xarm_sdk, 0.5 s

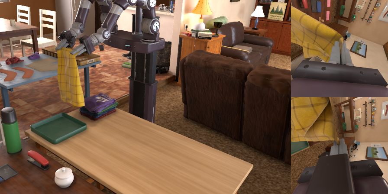R 650 -37 1294, 88 23 -41, 42 -1 91, 5. L 652 90 1292, 90 -16 -40, 40 -1 91, 7. Base. Camera 1645 1269 1711, -75 -52 -40, -58 81 5
right.set_servo_cartesian([649.6, -36.6, 1294.4, 114.1, -5.9, 101.9])
right.set_gripper_position(48)
left.set_servo_cartesian([651.5, 90.0, 1292.2, 113.6, 3.3, 81.3])
left.set_gripper_position(62)
base.move(0.0, 0.0, 0.0)

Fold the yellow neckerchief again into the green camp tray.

right.set_servo_cartesian([647.5, -36.3, 1290.7, 113.8, -8.2, 101.0])
right.set_gripper_position(4)
left.set_servo_cartesian([650.9, 90.3, 1293.1, 113.3, -0.5, 78.9])
left.set_gripper_position(61)
base.move(0.0, -0.1, 0.0)
